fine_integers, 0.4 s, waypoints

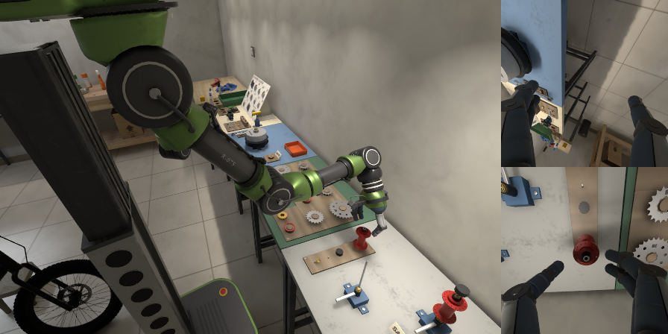R 626 -291 960, 0 0 -100, 13 99 0, 60, tips 0 -39 145, 12 38 146, -12 38 147. L 377 610 954, 33 34 -88, -94 6 -33, 126, tips 0 75 145, 12 -74 147, -12 -74 147. Camera 61 -650 1620, 33 76 -56, 89 -44 -8
62650,-29126,96038,2110,31312,-13,6028,0,-3937,14533,1152,3808,14648,-1152,3795,14661,37683,60985,95436,-18694,18695,111,12610,0,7518,14543,1152,-7410,14652,-1151,-7409,14652

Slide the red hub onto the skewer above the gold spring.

62658,-29005,89676,2116,31354,101,6058,0,-3955,14494,1151,3804,14640,-1151,3829,14664,37657,60997,95444,-18686,18686,106,12610,0,7518,14543,1152,-7410,14652,-1151,-7410,14652
